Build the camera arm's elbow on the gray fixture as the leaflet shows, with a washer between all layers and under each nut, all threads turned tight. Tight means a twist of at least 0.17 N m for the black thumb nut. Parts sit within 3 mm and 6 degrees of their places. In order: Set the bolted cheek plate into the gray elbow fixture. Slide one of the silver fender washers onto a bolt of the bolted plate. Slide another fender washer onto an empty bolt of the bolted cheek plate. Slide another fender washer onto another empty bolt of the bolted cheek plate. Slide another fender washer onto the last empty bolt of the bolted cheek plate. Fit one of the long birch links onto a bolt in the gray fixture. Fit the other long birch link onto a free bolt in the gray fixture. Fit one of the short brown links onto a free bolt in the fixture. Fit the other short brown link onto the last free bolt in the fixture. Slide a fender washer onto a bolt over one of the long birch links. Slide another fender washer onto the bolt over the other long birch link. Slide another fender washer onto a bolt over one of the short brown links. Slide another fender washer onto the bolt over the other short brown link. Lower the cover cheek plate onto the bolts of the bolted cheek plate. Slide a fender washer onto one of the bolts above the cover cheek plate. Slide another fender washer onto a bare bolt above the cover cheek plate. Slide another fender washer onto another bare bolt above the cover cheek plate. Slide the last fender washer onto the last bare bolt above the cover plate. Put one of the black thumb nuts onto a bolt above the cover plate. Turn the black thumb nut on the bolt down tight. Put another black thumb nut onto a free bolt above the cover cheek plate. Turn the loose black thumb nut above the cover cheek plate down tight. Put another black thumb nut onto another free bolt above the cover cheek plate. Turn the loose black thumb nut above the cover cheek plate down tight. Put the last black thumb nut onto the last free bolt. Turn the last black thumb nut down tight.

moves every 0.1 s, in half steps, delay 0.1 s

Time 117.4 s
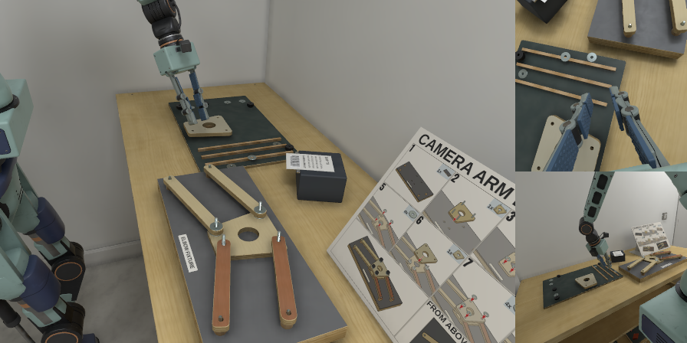C533 R463605483536588470436500423031e402475461

R476502605496484494500
R476502605496484492500
R476500607495482490500e495530556
R476500607495482490500
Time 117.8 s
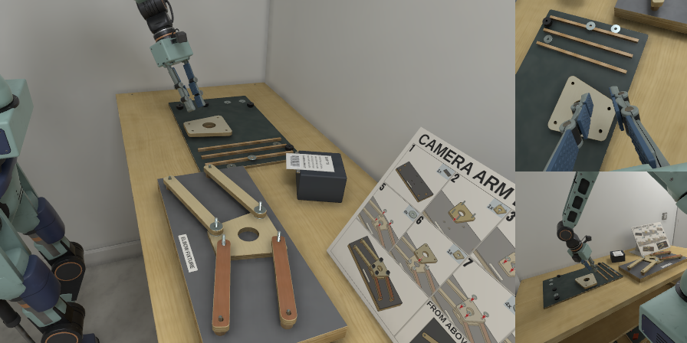C533 R458605506543586472446500416031e400480473

R478502605495484488500
R478502607495484488500
R476502607495482488500
R476502605495482488500
